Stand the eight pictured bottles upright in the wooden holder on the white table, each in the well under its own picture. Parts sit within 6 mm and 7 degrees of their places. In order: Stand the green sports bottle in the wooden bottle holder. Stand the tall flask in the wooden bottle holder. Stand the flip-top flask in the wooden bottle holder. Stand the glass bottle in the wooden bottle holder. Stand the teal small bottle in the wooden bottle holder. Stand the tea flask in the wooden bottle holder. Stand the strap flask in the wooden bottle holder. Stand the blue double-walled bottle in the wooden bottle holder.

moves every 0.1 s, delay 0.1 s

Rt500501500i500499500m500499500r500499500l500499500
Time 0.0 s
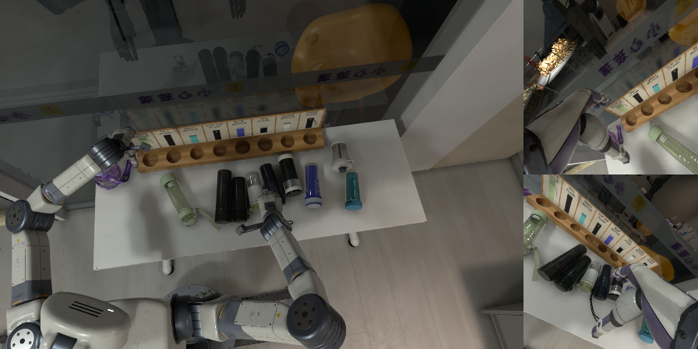C568 R500790331500600500486500599096t515488623i521606624m504606625r487607622l472604602e525691245 L389764380500600500514500401096t515512623i521394624m504394625r487393622l472396602e326747316

R495502502500498500500t500511501i500489501m500489500r500489500l500492504e505506502 L494502498500499501500
R488504505499494501500t500510503i500495502m500497501r500494500l500496502e513515504 L484505495500496502500
R477509508500488504500t500508501i500494501m500496500r500496500e519524510 L471509489501497503500
R468513510501483507500t500502500i500498500r500496500l500497502e522531516 L461511482503500504500
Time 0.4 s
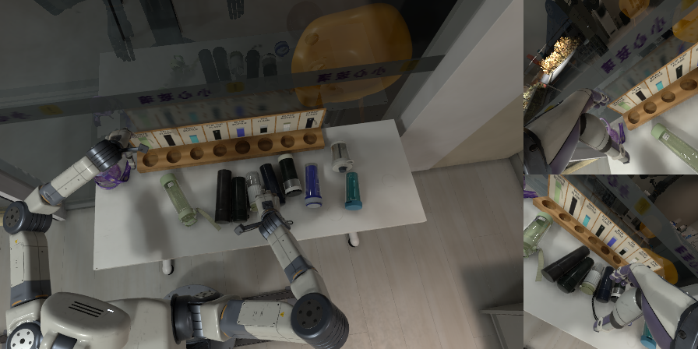C568 R497791332499600499481501598089t515496625i521600626m504601626r487599622l472599605e527693246 L385765378498600500517500401096t515512623i521394624m504394625r487393622l472396602e324747315

R458519509503477510500t500514501i500491501m500495500r500496500e528546518 L451514475505503505500
R451524508505473513500t501528500i500489500m500492500 L444515470506505505500
R446527509507470514500t502535497i500486499m500490500 L441514469506505506500
R444526511509467511500t500489498i500511497m500498500 L441511470505504506500
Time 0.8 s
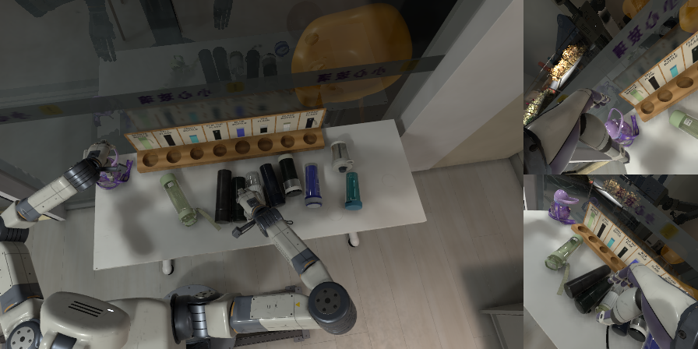C568 R479799335484599501451491587060t515516626i521586629m504595626r488596622l472596607e538712253 L365771368492599508512509401096t515512623i521394624m504394625r487393622l472396602e304753306

R443526515512464507500i500512497 L439511472504502506500e447506451
R443526519515462503500t499474499i500511498r500499500 L436511474504500505500e452503447
R444526521517462500500i500501499 L436511476504497502500e457503443
R446528521519462499500 L437511476505494499500e460502437
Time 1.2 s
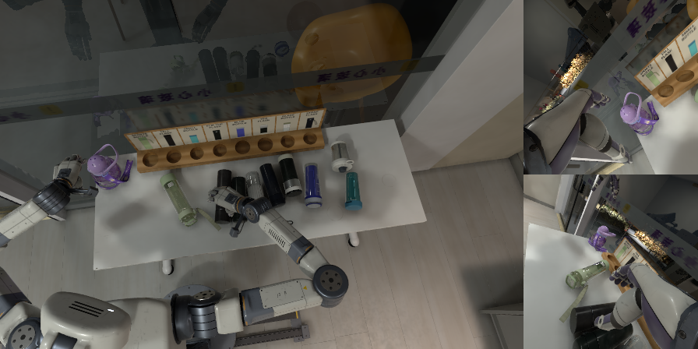C568 R456809342473596507417474549079t515501625i521594626m504594626r488595622l472596607e544749267 L340775357484598515509517402096t515512623i521394624m504394625r487393622l472396602e283756287

R446529519520462497500t500499500 L438512473505491496500
R445530518521462494500 L438511470504489494500
R445526515519464490500 L441509467502489494500
R447520512516467487500 L445506466500489496500
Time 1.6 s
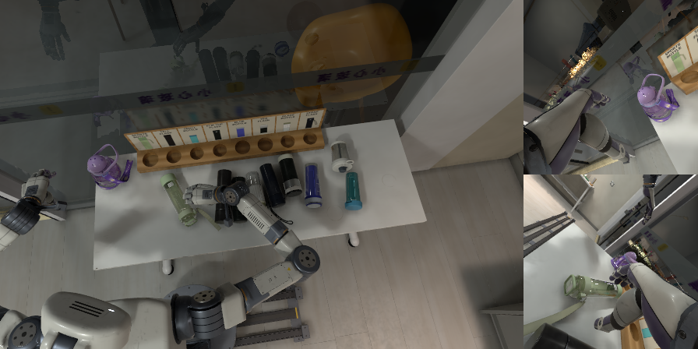C568 R434821350472594518404473492080t515499624i521594626m504594626r488595622l472596607e529782286 L315779346488597520523522405096t515512623i521394624m504394625r487393622l472396602e268756260

R451514509511470485500 L451503466499490498500
R458512507507476485500 L459502470499492499500
R470511505504484488500 L470501476500495500500
R481512504502491493500 L479499481501497501500
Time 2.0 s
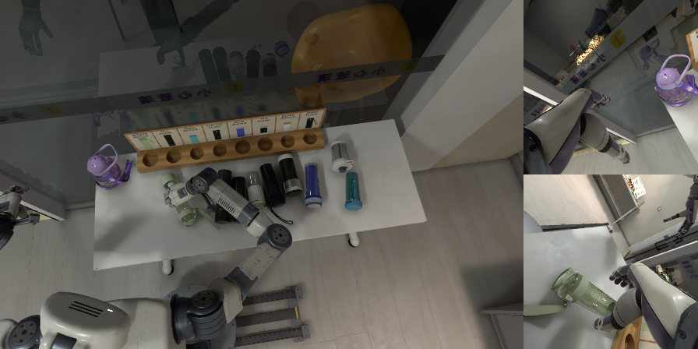C568 R415827354483596523412496453080t515499624i521594626m504594626r488595622l472596607e508790305 L296781334488598518535521409096t515512623i521394624m504394625r487393622l472396602e264749235

R492509502500496497500 L489499488501498501500
R498505501 L496499495
hold
hold
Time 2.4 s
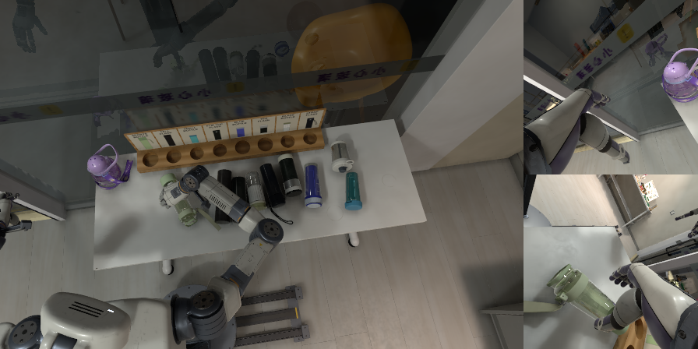C568 R412830355486596522415500448080t515499624i521594625m504594626r488595622l472596607e501791310 L292781329487597518537522410096t515512623i521394624m504394625r487393622l472396602e264745226

hold
R498512502
R497524505
R496531506 L500500500
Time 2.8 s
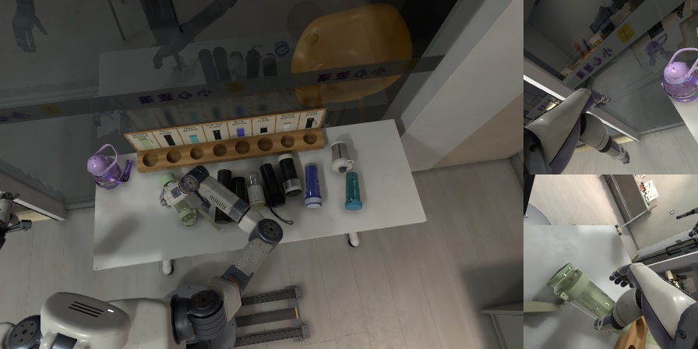C568 R412834355486597522414500448080t515499624i521594626m504594626r488595622l472596607e500791310 L291781329487597518537522410096t515512623i521394624m504394625r487393622l472396602e264745226

R496529507
R496524505
R498517504
R498511502
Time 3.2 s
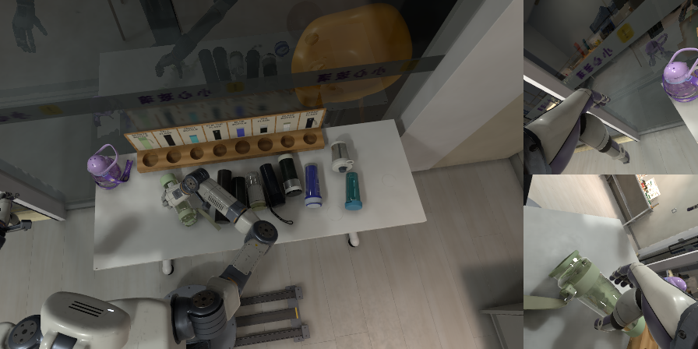C568 R410844358486597522414500448080t515499624i521594626m504594626r488595622l472596607e496795309 L291781329487597518537522410096t515512623i521394624m504394625r487393622l472396602e264745226

R499508502
hold
hold
hold
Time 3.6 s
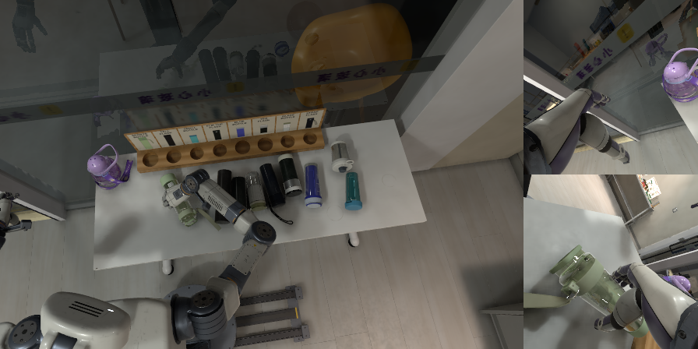C568 R410847358486596522414500448080t515499624i521594626m504594626r488595622l472596607e495796309 L291781329487597518537522410096t515512623i521394624m504394625r487393622l472396602e264745226

R500500500t500505500i500495500m500495500r500494500l501496502
R500501500t500511500i500489500m500489500r500488500l501490503
R500502500t500511500i500489500m500489500r500488500l500489502
Rt500511500i500489500m500488500r500488500l500488501
Rt500499500i500497500m500500499r500500499l499496499
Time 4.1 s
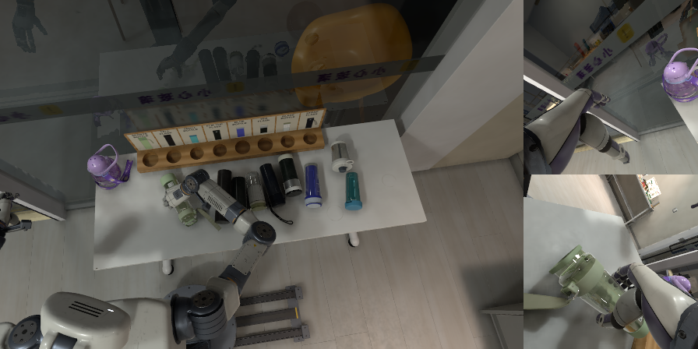C568 R410847358486596522414500448063t515507625i521585626m504585626r487585622l473584610e495797309 L291781329487597518537522410096t515512623i521394624m504394625r487393622l472396602e264745226

Rt500513500i500495500m500498499r500499500
Rt501529496i500490499m500495498r500498500
Rt502539493i500484498m500491499r500496500l500501500
Rt502536493i500483498m500490499r500495500
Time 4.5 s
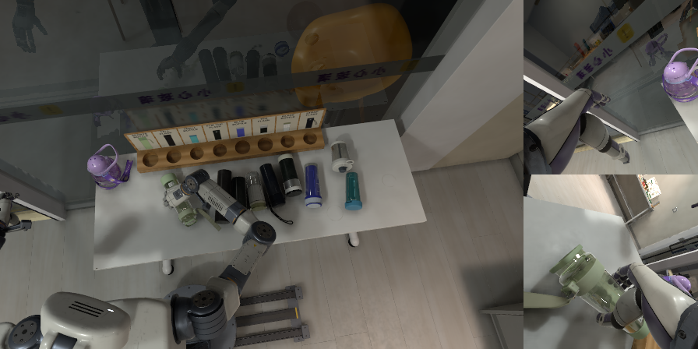C568 R410848359486596522414500448060t515509625i521584626m504585625r487585622l472582609e495797309 L292781329487597518537522410096t515512623i521394624m504394625r487393622l472396602e264745226

R499498500t502537492i500480497m501487498l500497500
R500488500499501501500
R501476501498504504500
R503466505493509511500
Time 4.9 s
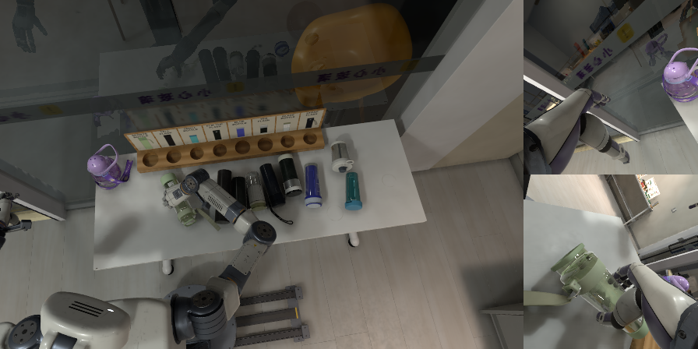C568 R410845359485596522414498449059t516510625i521583625m504585625r487585622l472580609e495796309 L291781329487597518537522410096t515512623i521394624m504394625r487393622l472396602e264745226

R504461508488515520500e516499491
R503461512483521527500
R501466513480526531500
R498471513478528533500
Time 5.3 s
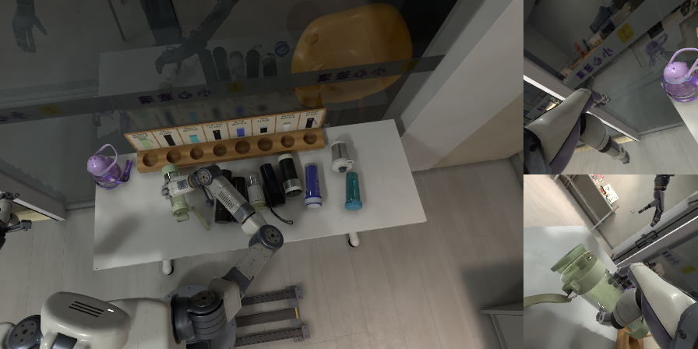C568 R410829362461592511410465473059t516510625i521583625m504585625r487584622l472579609e501796305 L291781329487597518537522410096t515512623i521394624m504394625r487393622l472396602e264745226

R495475511477529532500
R490477509476530530500
R486478507475530528500
R481479509474531527500t500537492r501494499e495520474
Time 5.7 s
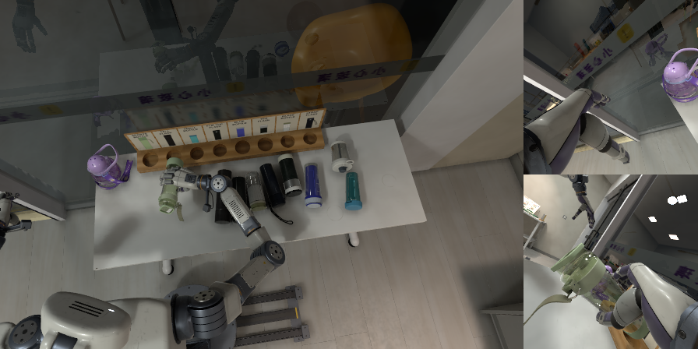C568 R406818366429570507433430525059t516510625i521583625m504584625r487584622l472579609e502806294 L291781329487597518537522410096t515512623i521394624m504394625r487393622l472396602e264745226

R478481512473531526500e494513482
R477485521473530525500e493505498
R477486529475530525500e495491519
R477489538476532525500e490484534
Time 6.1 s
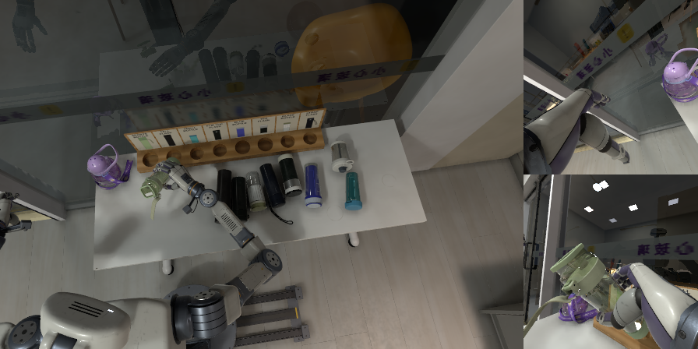C568 R397810373413546519480432571059t516509625i521583625m504584625r488584621l472579609e500811287 L291781329487597518537522410096t515512623i521394624m504394625r487393622l472396602e264745226

R477491541478534525500e472492534
R474497535481536524500e446514517
R470498524485539524500e422529500
R469500513490539523500e408531488
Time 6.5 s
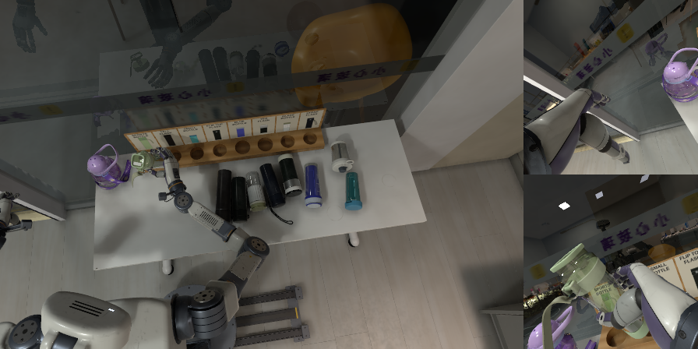C568 R388807389417524550538459583059t516509625i521583625m504584625r488584621l472579609e489810298 L292781330487597518537522410096t515512623i521394624m504394625r487393622l472396602e264745226

R469501507493538522500e402521485
R472504507496532520500e413505493
R475505509499526517500e431489506
R483506511500516511500e458482516
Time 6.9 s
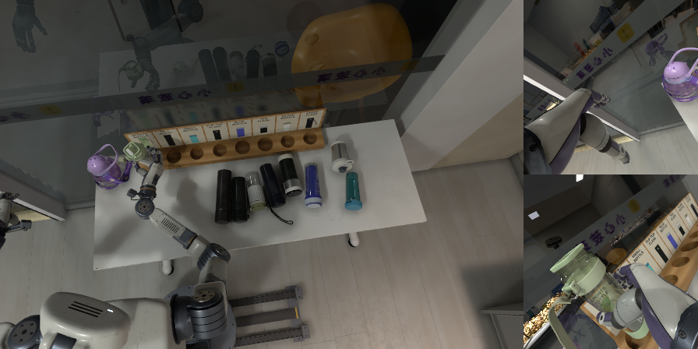C568 R378808395445510583581485556059t515509625i521583625m504584625r488584621l472579609e453819293 L291781329487597518537522410096t515512623i521394624m504394625r487393622l472396602e264745226

R490504512501509506500e478482518
R496503509e492489512
hold
hold
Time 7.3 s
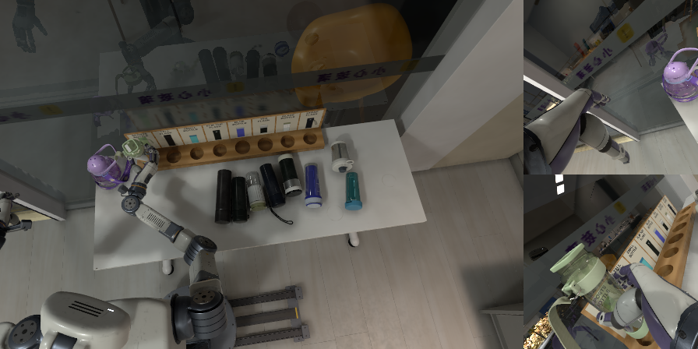C568 R375809399455505589588491546059t515509625i521583625m504584625r488584621l472579609e441812299 L292781329487597518537522410096t515512623i521394624m504394625r487393622l472396602e264745226

hold
hold
hold
hold
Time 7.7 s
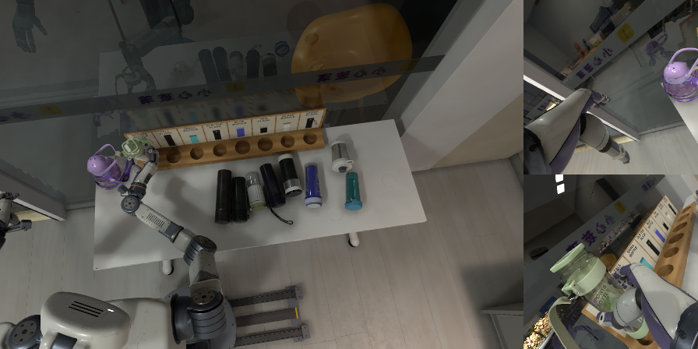C568 R375809399454505589588491546059t515509625i521583625m504584625r488584621l472579609e441812300 L291781329487597518537522410096t515512623i521394624m504394625r487393622l472396602e264745226

hold
Ri499481497l501500500
hold
hold
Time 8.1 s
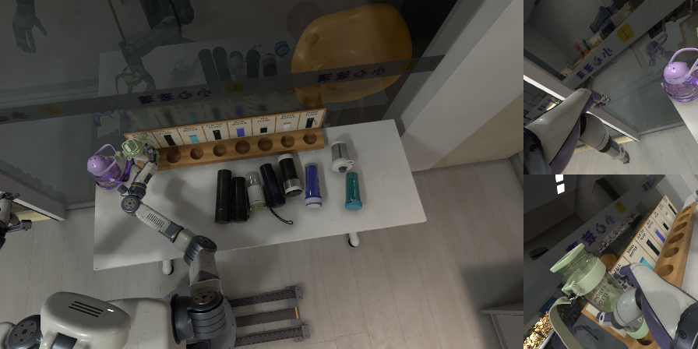C568 R375809399454505589588491546059t515509625i521583625m504584625r488584621l472580609e441812300 L291781329487597518537522410096t515512623i521394624m504394625r487393622l472396602e264745226

hold
hold
hold
R500507502e501496505
R499514505500500499500e502493509
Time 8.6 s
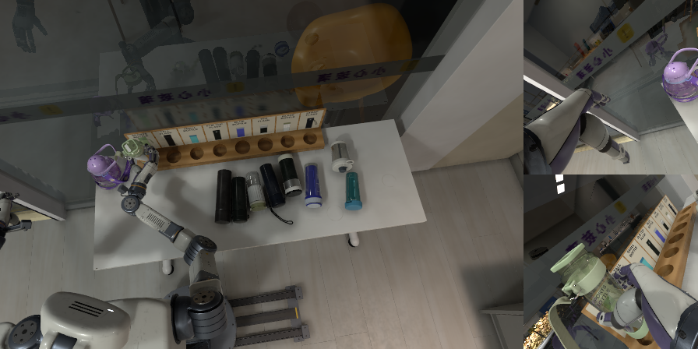C568 R375809399454505589588491546059t515509625i521583625m504584625r488584621l473580609e441812300 L291781329487597518537522410096t515512623i521394624m504394625r487393622l472396602e264745226

R500516503e502494509
R500514500e502497505
R501510496e503499502
R501507495499500500500e504499502
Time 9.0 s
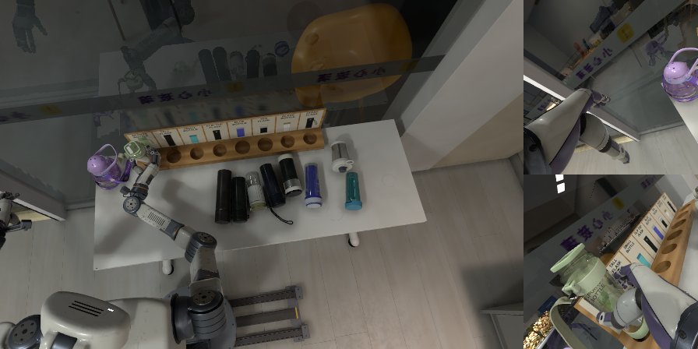C568 R375816400454505589588490546059t515509625i521583625m504584625r488584621l473580609e442810302 L291781330487597518537522410096t515512623i521394624m504394625r487393622l472396602e264745226

R500506499497500499500e503497504
R499507505494500499500e500495506
R498507513489500498500e498490511
R497507516486500498500e497486514
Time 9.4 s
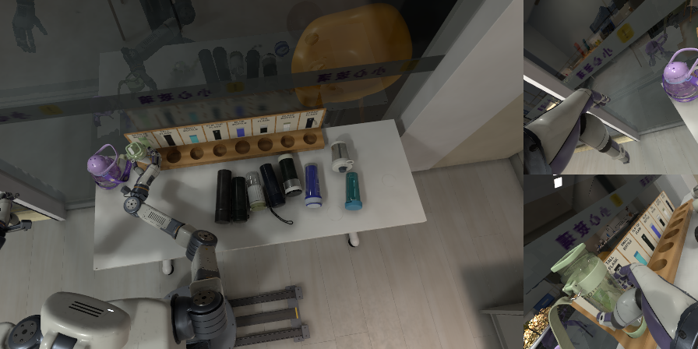C568 R375819400455511588588492546059t515509625i521583625m504584625r488584621l473580609e443809304 L291781329487597518537522410096t515512623i521394624m504394625r487393622l472396602e264745226

R497505516486500498500e497483516
R498507513488500498500e497484514
R499507509492500499500e498488510
R499506505495500499500e499492506
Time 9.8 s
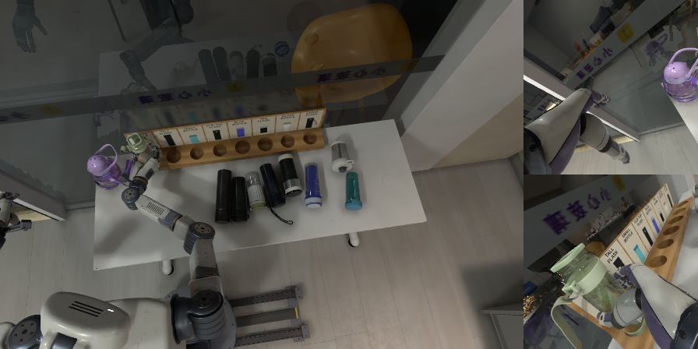C568 R374822406455527585588498547059t515509625i521583625m504584625r488584621l473580609e441803310 L291781329487597518537522410096t515512623i521394624m504394625r487393622l472396602e264745226

hold
hold
hold
hold
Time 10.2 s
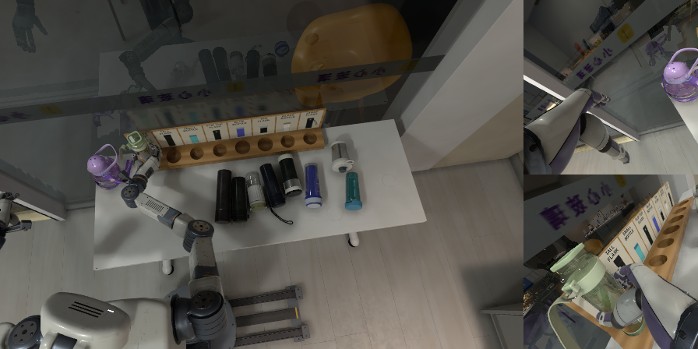C568 R374823407455530584588498547059t516510625i521583625m504584625r488584621l473580609e441801312 L292781329487597518537522410096t515512623i521394624m504394625r487393622l472396602e264745226

hold
R500500500t499537492m500488499l499500500
hold
hold
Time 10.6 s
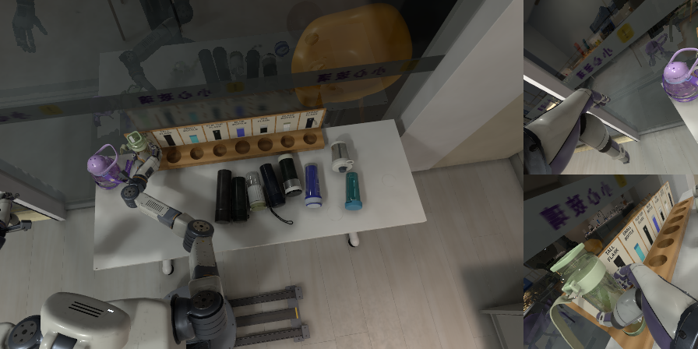C568 R374823407455530584588499547059t515510625i521583625m504584625r488584621l473580609e441801312 L291781329487597518537522410096t515512623i521394624m504394625r487393622l472396602e264745226

hold
R500500500
hold
hold
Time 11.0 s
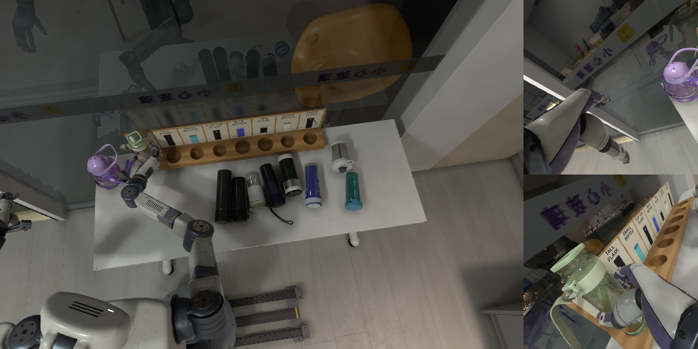C568 R374823407455530584588499547059t515510625i521583625m504584626r488584621l472580609e441801312 L291781329487597518537522410096t515512623i521394624m504394625r487393622l472396602e264745226

hold
hold
Rt499519498i500490500m500494500r500497500
Rt501500500i500499500m500499500r500499500
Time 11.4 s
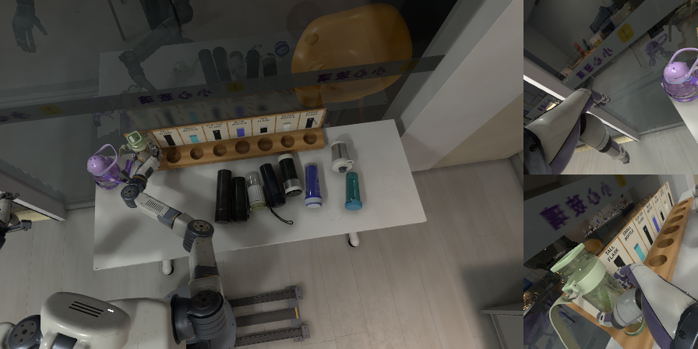C568 R374823407455530584588499547059t515509625i521583625m504584626r488584621l472580609e441801312 L291781329487597518537522410096t515512623i521394624m504394625r487393622l472396602e264745226

Rt500498500i500502500m500502500r500502500l500502500
Rt500496500i500504500m500504500r500504500l500505500
Rt500491500i500510500m500511500r500510500l500512499
Rt500491500i500511500r500509500l500511499
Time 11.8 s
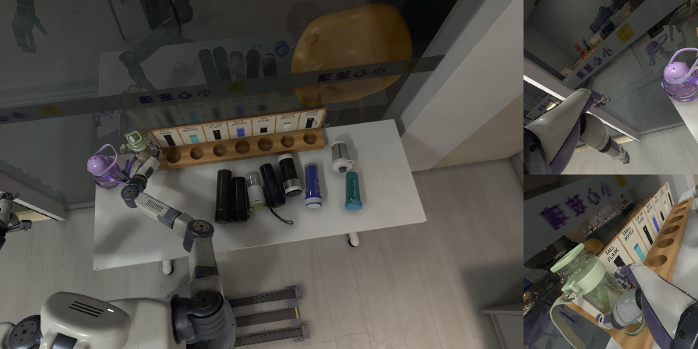C568 R374823407455530584588499547066t515506625i521586625m504587626r487587622l472583609e441801312 L291781329487597518537522410096t515512623i521394624m504394625r487393622l472396602e264745226

Rt500495500i500506500m500504500r500505500l501507499
Ri500501500l500503499
Rt500502500l500502499
Ri500499500m500499499
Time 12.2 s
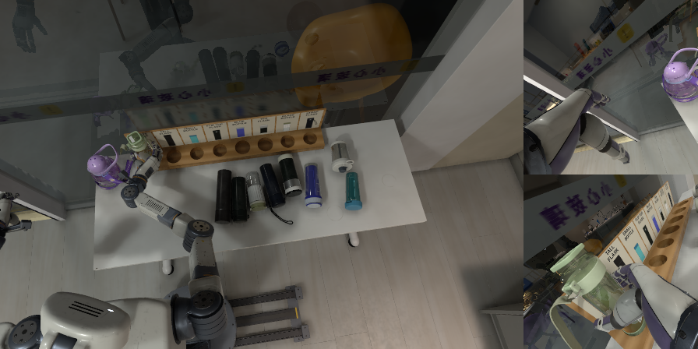C568 R374823407455530584588499547080t515499625i521594625m504594626r487594622l473593608e441801312 L291781329487597518537522410096t515512623i521394624m504394625r487393622l472396602e264745226

hold
hold
hold
hold
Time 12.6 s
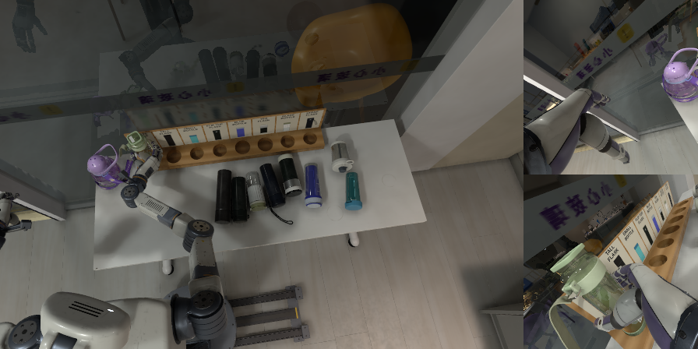C568 R374823407455530584588499547078t515500625i521594625m504593625r487594622l473592608e441801312 L291781329487597518537522410096t515512623i521394624m504394625r487393622l472396602e264745226

hold
hold
hold
hold
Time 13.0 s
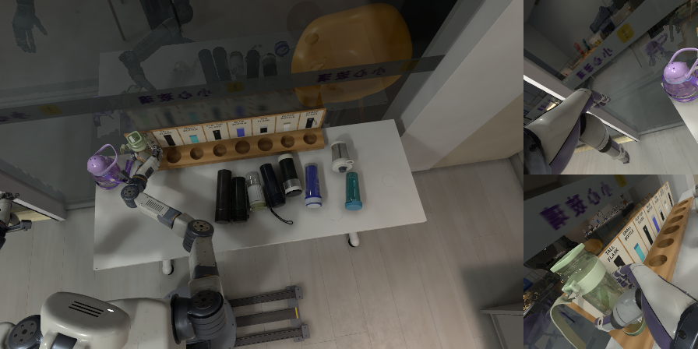C568 R374823407455530584588499547078t515500625i521594625m504593625r487594622l473592608e441801312 L291781329487597518537522410096t515512623i521394624m504394625r487393622l472396602e264745226

hold
hold
hold
hold
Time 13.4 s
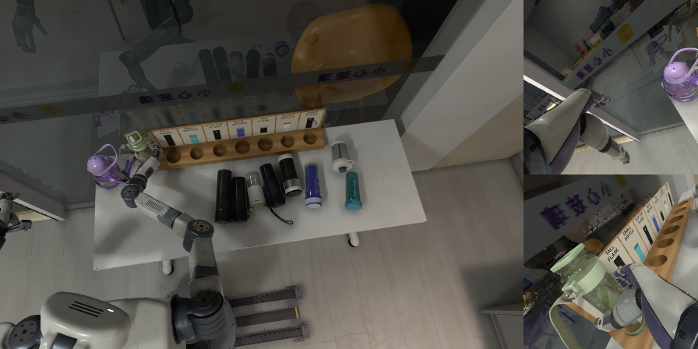C568 R374823407455530584588499547078t515500625i521594625m504593625r487594622l473592608e441801312 L291781329487597518537522410096t515512623i521394624m504394625r487393622l472396602e264745226

hold
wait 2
R505499492500499500500e513503502
R510498484501496499500e528507501
R519497475502488495500e552511499
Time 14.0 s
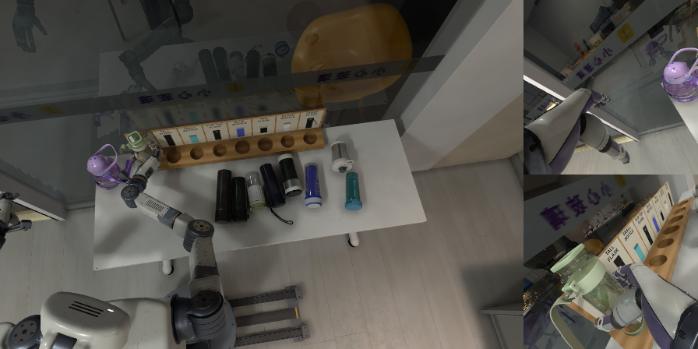C568 R374823406455530584588499548078t515500625i521594625m504593625r487594622l473592608e442801312 L291781329487597518537522410096t515512623i521394624m504394625r487393622l472396602e264745226

R524495471504479491500e571509498
R529496470507470486500e587499499
R529496474509464483500e589484500
R530497478511460480500e587470499
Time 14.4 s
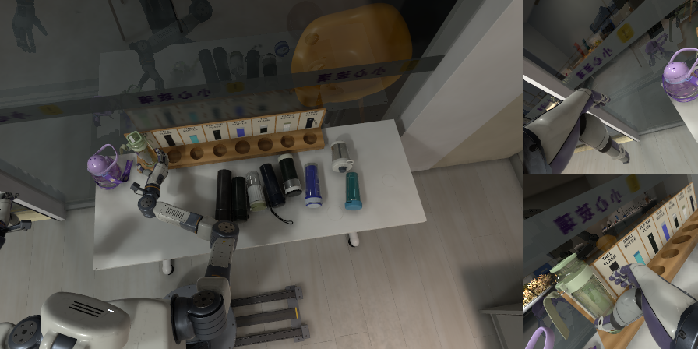C568 R382821395438532572572486568078t515500625i521594625m504593625r487594622l473592608e468804311 L292781329487597518537522410096t515512623i521394624m504394625r487393622l472396602e264745226

R532495480513458479500e580461497
R536492481513459478500
R542489480513461476500
R545488480512465476500
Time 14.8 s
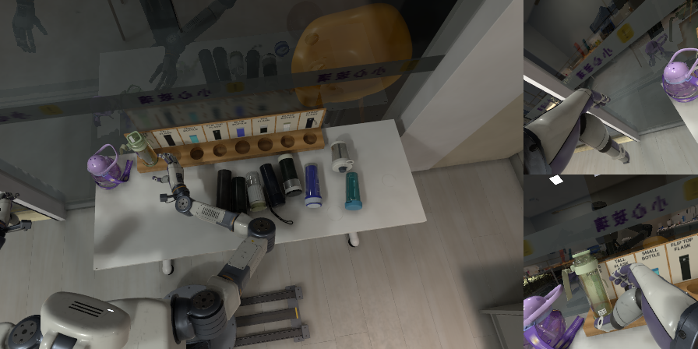C568 R394819385418544538519459589078t515500625i521594625m504593625r487594622l473592608e500790310 L291781329487597518537522410096t515512623i521394624m504394625r487393622l472396602e264745226

R546489480511469477500
R550495479512471474500e534502464
R556504476514472469500e530499466
R556511474517473466500
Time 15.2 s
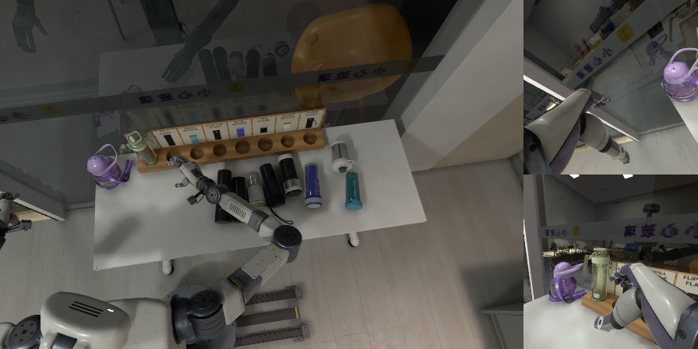C568 R412817375427567512465448578078t515500625i521594625m504593625r487594622l473592608e518783300 L291781329487597518537522410096t515512623i521394624m504394625r487393622l472396602e264745226

R552520473518475463500
R543524474517476462500
R536523476515476461500
R528517480512477461500
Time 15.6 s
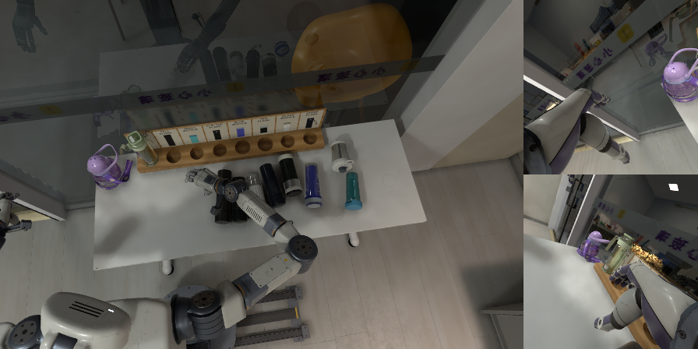C568 R434824364463592511420462546078t515500625i521594625m504593625r487594622l473592608e528775292 L292781329487597518537522410096t515512623i521394624m504394625r487393622l472396602e264745226

R521511484509478461500
R516506489507480464500
R511504492504482469500
R508504495502487477500
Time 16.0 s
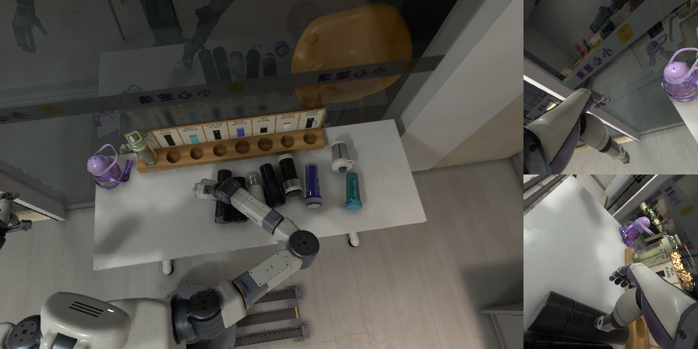C568 R445830358509597521401506515078t515500625i521594625m504593625r487594622l473592608e528769296 L291781329487597518537522410096t515512623i521394624m504394625r487393622l472396602e264745226

R506507499501491485500
R505507501500495491500e494497509
Re497498505
hold
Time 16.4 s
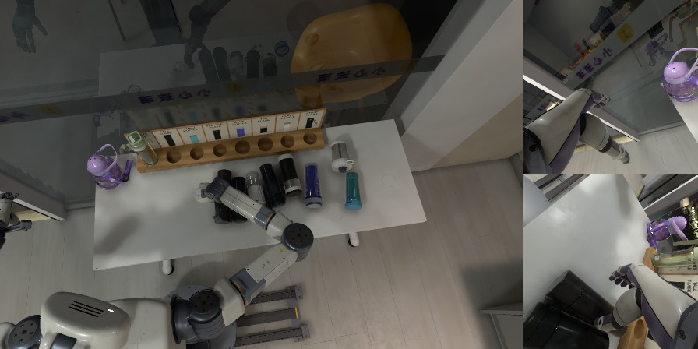C568 R449832357529592525405530501078t515500625i521594625m504593625r487594622l473592608e524769301 L291781329487597518537522410096t515512623i521394624m504394625r487393622l472396602e264745226

hold
hold
R504512503t500504500i500495500m500495500r500495500l500498501
R508523506
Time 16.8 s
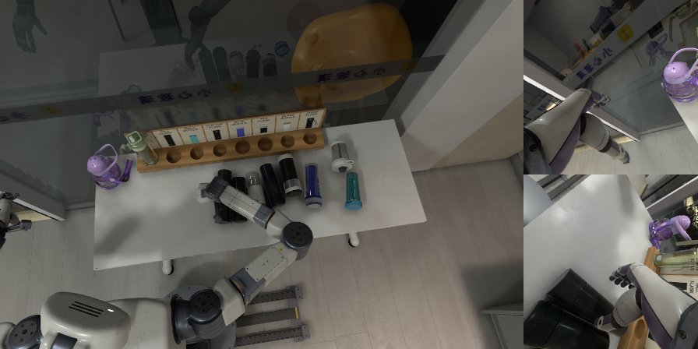C568 R449832357530592525405531501078t515500625i521594625m504593625r487594622l473592608e524769302 L291781329487597518537522410096t515512623i521394624m504394625r487393622l472396602e264745226

R510528507i500495500r500495500
R509526508t499500500i500499500m500499500
R507522506t500506500i500497500m500498500
R505518504t500502500i500499500m500499500
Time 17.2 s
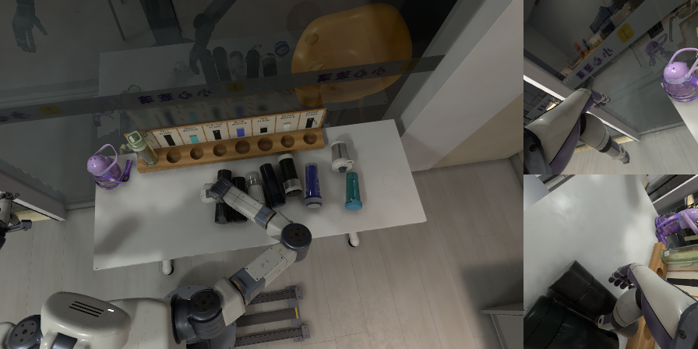C568 R453842360530592525405531501070t515504625i521588625m504588625r487589622l473590609e523772301 L292781329487597518537522410096t515512623i521394624m504394625r487393622l472396602e264745226

R503511503t500505500i500497500m500498500r500495500
R502508502t500512500i500495500m500497500l500495500
Rt500501500i500501500m500501500r500501500l499500500
hold
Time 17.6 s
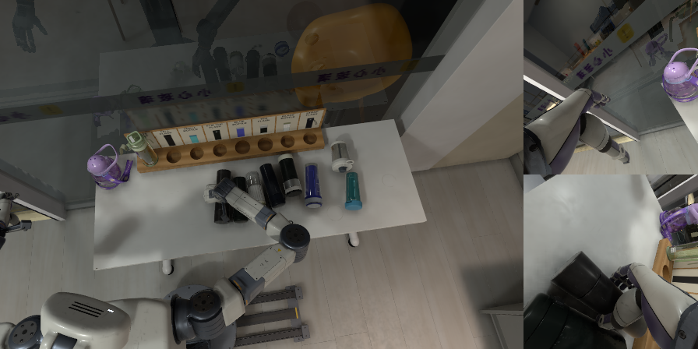C568 R454847361530592525405531501064t515507625i521585625m504586625r488585622l473589609e522774301 L291781329487597518537522410096t515512623i521394624m504394625r487393622l472396602e264745226

Ri500504500l500502500
Rl500501500
hold
hold
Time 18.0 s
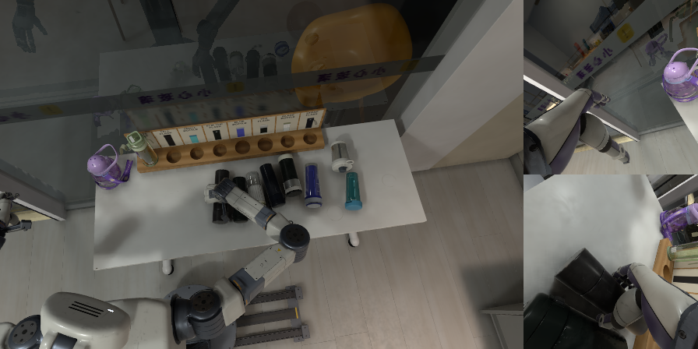C568 R454847361530592525405531501067t515506625i521588625m504588625r487588622l473590609e522774301 L291781329487597518537522410096t515512623i521394624m504394625r487393622l472396602e264745226

R501501501t500511500i500488500m500488500r500488500l500489500
R501502501
Rt500511500i500489500m500500501r500488500l500489500
Rt500507500i500499500m500500499r500500499l500499500
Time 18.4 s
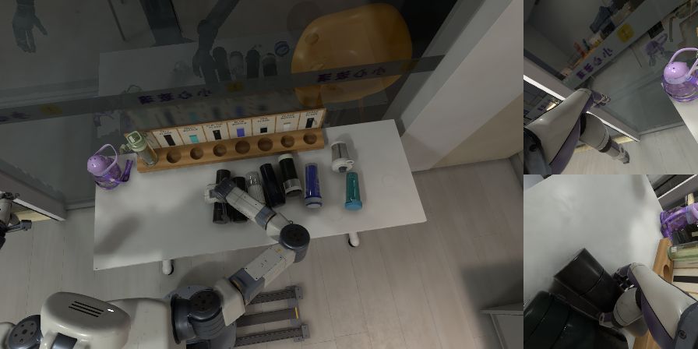C568 R454848361530592525405531501058t515509625i521582626m504582625r487581622l473581610e522774301 L291781329487597518537522410096t515512623i521394624m504394625r487393622l472396602e264745226

Rt501522497i500494499m500497499r500498499
Rt502535493i500486498m500490498r501497499l500502500
Rt502537491i499483497
R499499500t502538491i499480497m500488498l500498500
